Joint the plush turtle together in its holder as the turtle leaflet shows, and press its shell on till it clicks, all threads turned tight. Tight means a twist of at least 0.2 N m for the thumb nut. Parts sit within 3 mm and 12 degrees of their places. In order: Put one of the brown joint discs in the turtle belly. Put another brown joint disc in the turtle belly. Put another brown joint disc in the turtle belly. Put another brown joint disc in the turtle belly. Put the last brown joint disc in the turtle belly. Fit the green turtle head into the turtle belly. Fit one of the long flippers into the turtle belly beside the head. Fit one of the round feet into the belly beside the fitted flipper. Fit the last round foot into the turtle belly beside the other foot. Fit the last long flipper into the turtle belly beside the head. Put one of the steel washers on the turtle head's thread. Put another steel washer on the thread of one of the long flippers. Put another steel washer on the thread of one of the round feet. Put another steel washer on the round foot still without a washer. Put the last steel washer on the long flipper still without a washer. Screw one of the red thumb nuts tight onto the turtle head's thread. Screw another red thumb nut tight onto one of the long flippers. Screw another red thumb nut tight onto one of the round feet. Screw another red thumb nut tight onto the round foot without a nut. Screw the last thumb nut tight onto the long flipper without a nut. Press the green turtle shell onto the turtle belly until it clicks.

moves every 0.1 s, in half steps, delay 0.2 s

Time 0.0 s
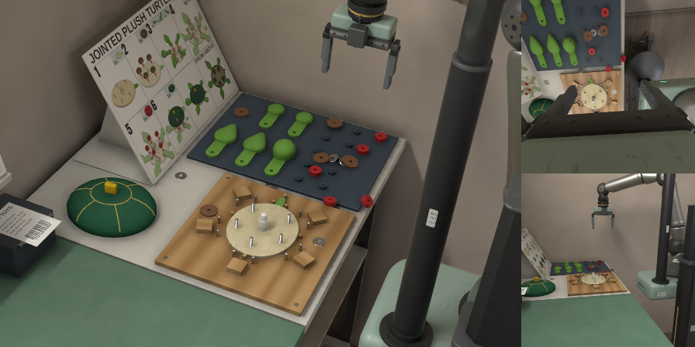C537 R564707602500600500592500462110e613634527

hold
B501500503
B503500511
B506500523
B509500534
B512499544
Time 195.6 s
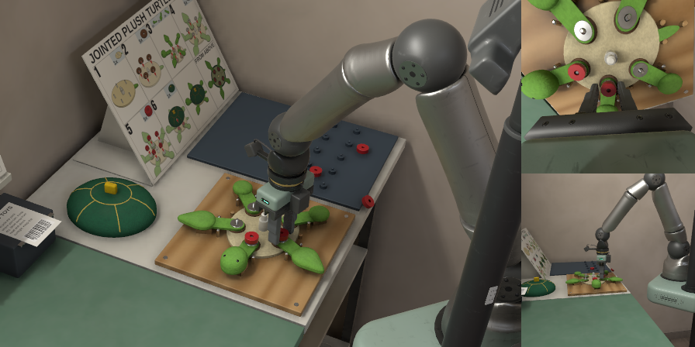C537 R533768557500600500539500592033e574642513

R500500500498390501500
R502500499498392501500e513496519
R500500500500392500500
R499500498500390500500
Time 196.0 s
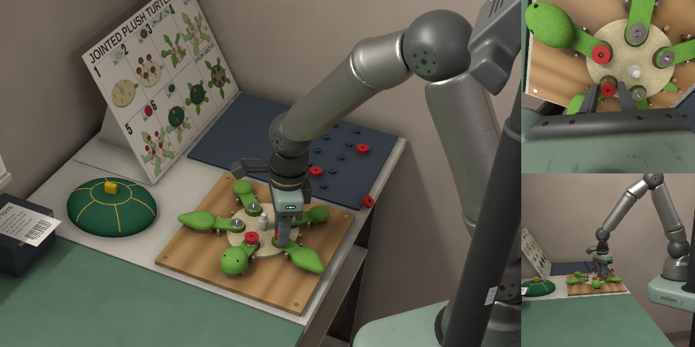C537 R533768557500600500468500595033e578642518

R501498502500390500500
R500500500500392500500
R500500500500392500500
R500500500500392500500e510500516
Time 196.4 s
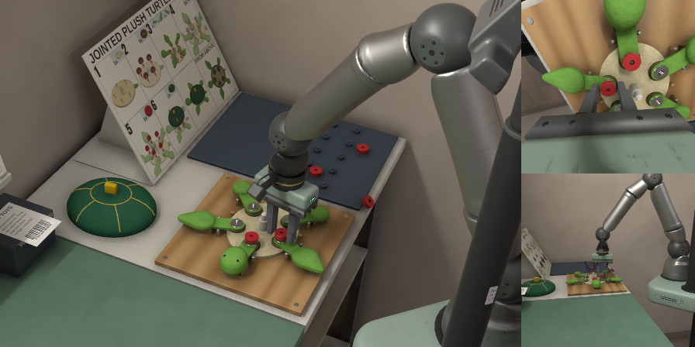C537 R533768557500600500408500539033e581641523

R500500500500392500500
R499500498500392500500
R500500500498398501500
R500500500498438501500
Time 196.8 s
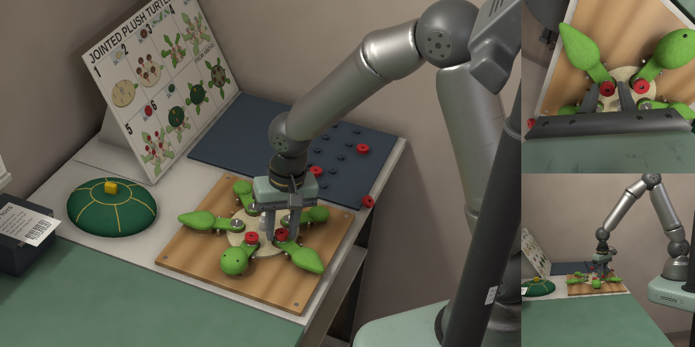C537 R533768557500600500409500458033e584641527

R501500502500480500500
hold
R500500500500500500467
hold
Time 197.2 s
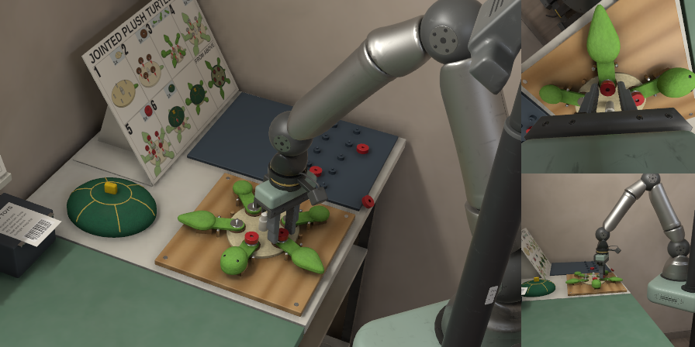C537 R533768557500600500424500435033e585641529

hold
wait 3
R499500498500546500500
R499500498500594500500
R500500500500608500500e483498474
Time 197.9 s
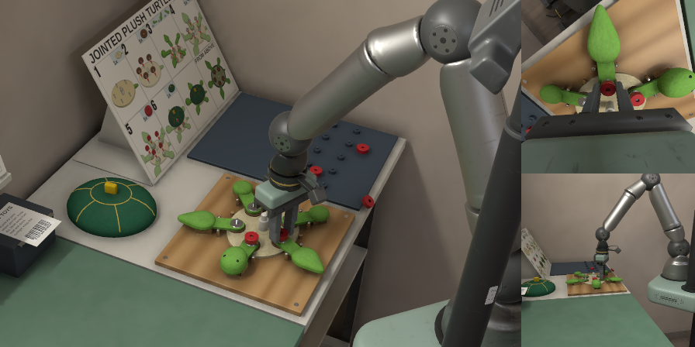C537 R533768557500600500421500438026e585641528

R500500500500608500500
R500500500500610500500
R501500502502610499500
R500500500502608499500
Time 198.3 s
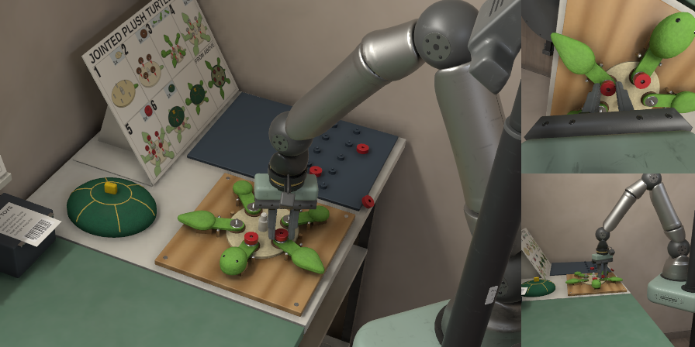C537 R533768557500600499401500516026e581641523

R500500500500608500500
R500500500500610500500
R500500500500610500500e483504474
R500500500500610500500
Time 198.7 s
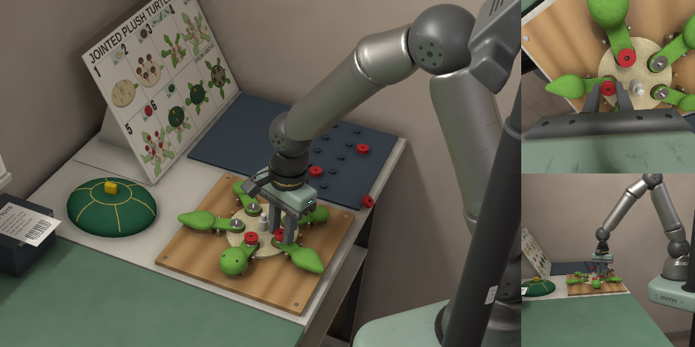C537 R533768557500600500445500584026e579641519

R500500500502608499500
R501500502500608500500
R500500500500610500500
R500500500499610498500
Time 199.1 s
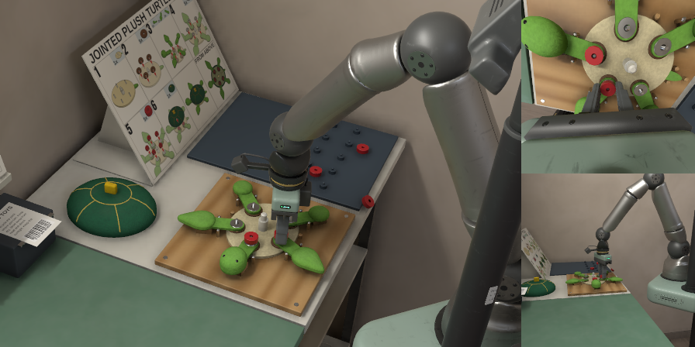C537 R533768557500600500526500597026e575642514

R500500500500608500500e477508470
R500500500502608499500
R500500500500608500500
R500500500500610500500
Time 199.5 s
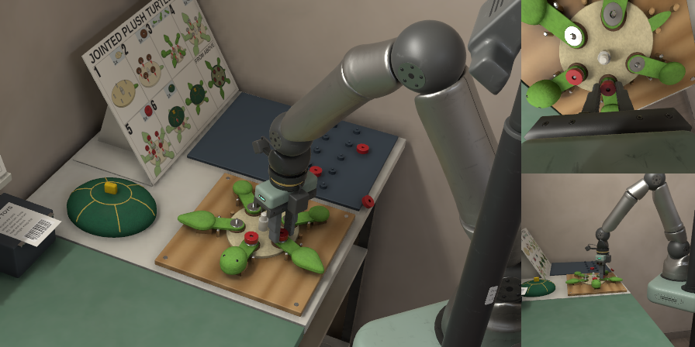C537 R533768557500600500593500536026e571644508

R500500500500610500500
R500500500500608500500
R500500500500608500500e470518464
R500500500500608500500
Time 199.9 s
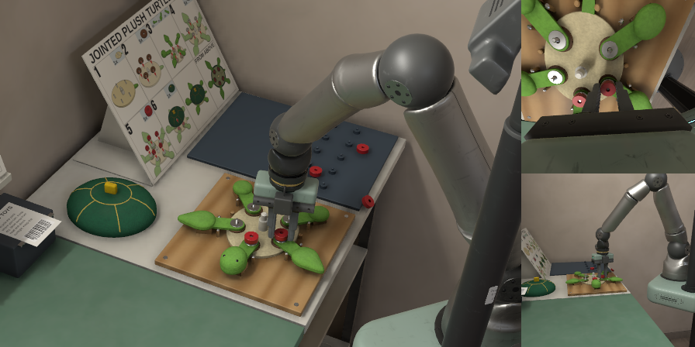C537 R533768557500600500589500455026e566646502

R500500500500608500500
R500500500500610500500
R500500500500602500510
R500500500500562500507
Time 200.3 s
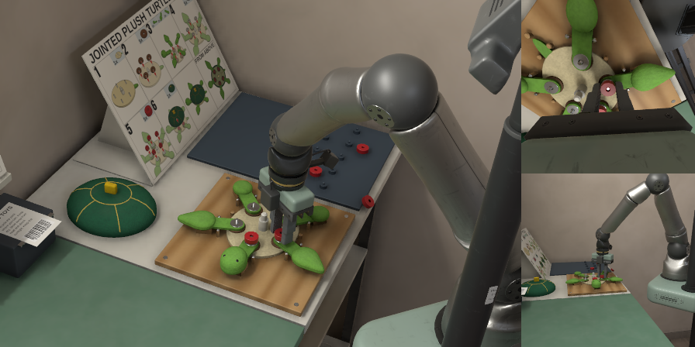C537 R533768557500600500526500403026e560650494

R500500500500514500500
R500500500500456500500e508494510
R500500500500412500500
R500500500500394500500
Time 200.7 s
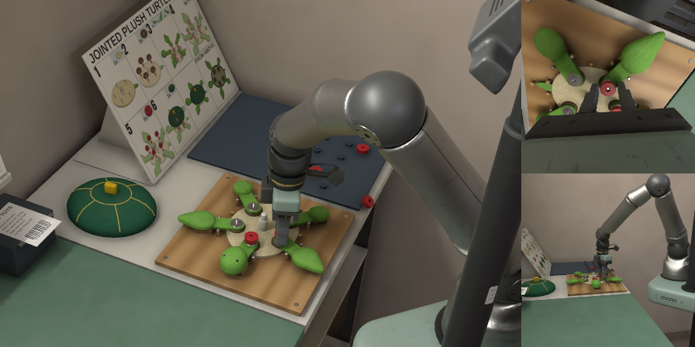C537 R533768557500600500505500400033e559651493

R501500502500390500500
R500500500500390500500
R500500500500390500500
R500500500500392500500
